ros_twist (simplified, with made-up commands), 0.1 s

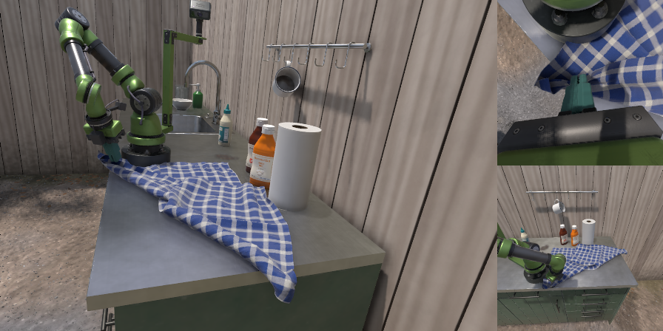R -14 -161 60, 5 40 -92, 100 3 6, 2. Camera 561 -962 385, -17 93 -32, 97 22 11

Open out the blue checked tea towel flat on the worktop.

twist: {linear: {x: -0.038, y: 0.013, z: -0.084}, angular: {x: 0.05, y: -0.09, z: 0.00}}
gripper: {position: 0.003}
